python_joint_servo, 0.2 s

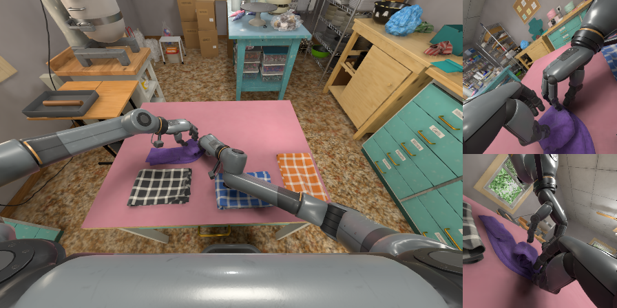R joints 25 22 -61 95 -17 -30 54, 545 122 143, 40 34 -85, 64 56 52, 6, tips 17 35 123, 25 59 125, 6 58 125, -14 59 121. L joints 47 76 -68 95 -64 27 136, 564 181 181, 9 -12 -99, -64 75 -15, 28, tips 17 -25 123, 26 -69 124, 6 -69 124, -15 -69 121. Torso joints 634. Base. Head 0 54. Camera 123 0 695, 58 0 -81, 0 -100 0
right.servo_j([0.435, 0.389, -1.065, 1.666, -0.302, -0.517, 0.939])
right.gripper.move(0.006)
right.move_thumb(0.017, 0.035, 0.123)
right.move_index(0.025, 0.059, 0.125)
right.move_middle(0.006, 0.058, 0.125)
right.move_ring(-0.014, 0.059, 0.121)
left.servo_j([0.815, 1.318, -1.180, 1.650, -1.125, 0.477, 2.376])
left.gripper.move(0.028)
left.move_thumb(0.017, -0.025, 0.123)
left.move_index(0.026, -0.069, 0.124)
left.move_middle(0.006, -0.069, 0.124)
left.move_ring(-0.015, -0.069, 0.121)
torso.move(0.634)
base.move(0.000, 0.000, 0.000)
head.move(-0.001, 0.949)

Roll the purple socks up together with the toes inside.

right.servo_j([0.435, 0.390, -1.065, 1.666, -0.301, -0.516, 0.939])
right.gripper.move(0.007)
right.move_index(0.024, 0.058, 0.125)
left.servo_j([0.975, 1.273, -1.285, 1.604, -1.265, 0.575, 2.578])
left.gripper.move(0.030)
left.move_thumb(0.017, -0.024, 0.123)
left.move_index(0.025, -0.070, 0.124)
left.move_middle(0.006, -0.070, 0.124)
left.move_ring(-0.015, -0.070, 0.121)
head.move(-0.001, 0.946)
